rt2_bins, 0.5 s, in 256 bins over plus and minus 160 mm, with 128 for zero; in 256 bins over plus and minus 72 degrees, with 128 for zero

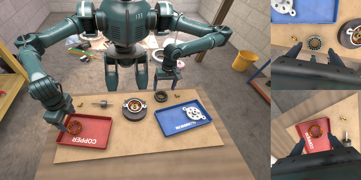R 549 -286 113, 0 0 -100, -98 20 0, 77. L 400 177 105, 14 -1 -99, -2 -100 0, 89. Base. Camera 833 -47 633, -63 10 -77, 11 99 4

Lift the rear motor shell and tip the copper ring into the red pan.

0 79 98 182 128 128 128 76 150 81 160 126 93 83 28 128 128 128
